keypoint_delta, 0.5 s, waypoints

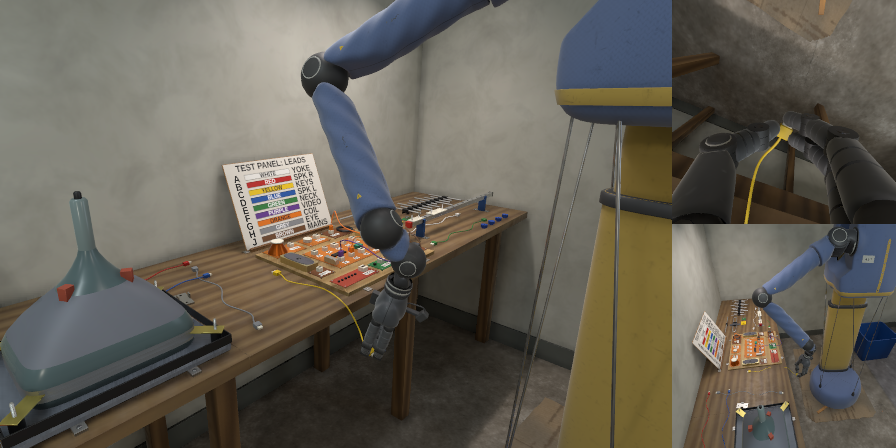R 98 590 903, -23 95 20, -38 11 -92, 7, tips 0 -17 177, 15 8 178, -15 17 178. Base. Camera 1232, 0 29 96, 100 0 0

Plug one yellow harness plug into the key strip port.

R500500500498501494503499506t500504498i500500499m500494498 B500500500
